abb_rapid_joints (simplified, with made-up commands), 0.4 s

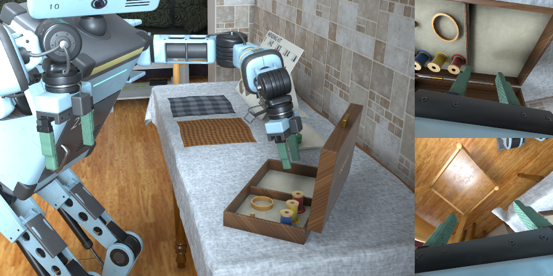R joints 47 101 14 134 119 -103 48, 304 -376 280, 0 0 -100, 0 100 0, 110. L joints 123 22 -95 80 -100 75 -132, 640 95 107, 27 -5 -96, 20 98 1, 48. Torso joints 337. Base. Camera 846 -1114 658, -32 87 -37, 94 34 -1
T_ROB_R: MoveAbsJ [47.4,101.0,14.5,134.4,119.4,-103.0,47.7], v10, fine, tool0;
T_ROB_R: g_MoveTo 110.0;
T_ROB_L: MoveAbsJ [122.9,22.0,-95.4,80.1,-100.4,74.6,-131.8], v10, fine, tool0;
T_ROB_L: g_MoveTo 47.7;
Set_torso [336.8];
Set_base [0.0,0.0,0.0];

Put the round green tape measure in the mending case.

T_ROB_R: MoveAbsJ [47.3,101.0,14.5,134.4,119.3,-102.9,47.7], v10, fine, tool0;
T_ROB_L: MoveAbsJ [123.1,35.6,-95.8,89.3,-101.9,76.5,-123.5], v300, fine, tool0;
T_ROB_L: g_MoveTo 52.7;
Set_base [0.1,0.0,0.0];
